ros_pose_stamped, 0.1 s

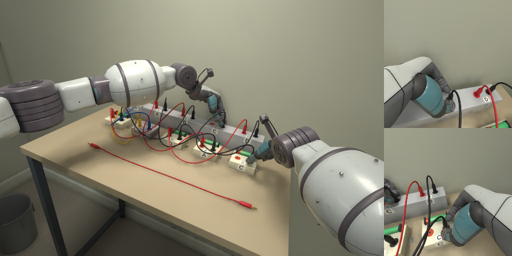R 922 -314 58, 25 55 -80, 88 -47 -5, 9, tips 21 37 153, 24 78 154, 9 54 92. L 1049 -150 100, -9 -60 -79, -99 0 12, 10, tips 21 -36 153, 24 -79 155, 9 -54 92. Base. Camera 260 -314 483, 82 30 -48, 40 -91 11
right_pose: {position: {x: 0.9220, y: -0.3145, z: 0.0578}, orientation: {x: -0.816, y: -0.484, z: -0.258, w: 0.181}}
right_gripper: {position: 0.0089}
right_thumb: {thumb_x: 0.0210, thumb_y: 0.0366, thumb_z: 0.1527}
right_index: {index_x: 0.0236, index_y: 0.0775, index_z: 0.1544}
right_middle: {middle_x: 0.0090, middle_y: 0.0543, middle_z: 0.0918}
left_pose: {position: {x: 1.0494, y: -0.1500, z: 0.0996}, orientation: {x: 0.683, y: -0.655, z: 0.185, w: 0.263}}
left_gripper: {position: 0.0100}
left_thumb: {thumb_x: 0.0213, thumb_y: -0.0365, thumb_z: 0.1531}
left_index: {index_x: 0.0237, index_y: -0.0794, index_z: 0.1553}
left_middle: {middle_x: 0.0086, middle_y: -0.0544, middle_z: 0.0916}
base: {forward: 0.0000, left: 0.0000, turn_left: 0.000}

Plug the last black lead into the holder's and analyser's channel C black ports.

right_pose: {position: {x: 0.9180, y: -0.3265, z: 0.0728}, orientation: {x: -0.817, y: -0.483, z: -0.258, w: 0.181}}
right_gripper: {position: 0.0113}
right_thumb: {thumb_x: 0.0210, thumb_y: 0.0368, thumb_z: 0.1527}
right_index: {index_x: 0.0226, index_y: 0.0825, index_z: 0.1554}
right_middle: {middle_x: 0.0089, middle_y: 0.0545, middle_z: 0.0925}
left_pose: {position: {x: 1.0514, y: -0.1400, z: 0.1126}, orientation: {x: 0.683, y: -0.655, z: 0.185, w: 0.264}}
left_gripper: {position: 0.0095}
left_thumb: {thumb_x: 0.0211, thumb_y: -0.0368, thumb_z: 0.1531}
left_index: {index_x: 0.0242, index_y: -0.0796, index_z: 0.1546}
left_middle: {middle_x: 0.0086, middle_y: -0.0537, middle_z: 0.0921}
base: {forward: 0.0001, left: -0.0001, turn_left: 0.000}
